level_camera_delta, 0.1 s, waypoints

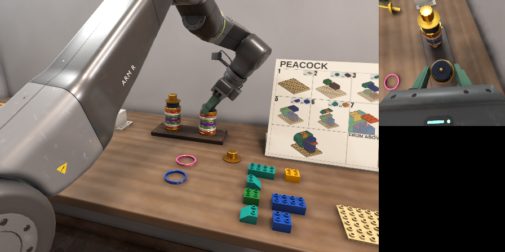R 68 239 804, -52 82 25, 45 1 89, 54. Base. Camera 344, 1 35 94, 100 -2 0

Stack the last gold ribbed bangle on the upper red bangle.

R500499500500500500514 B500500500
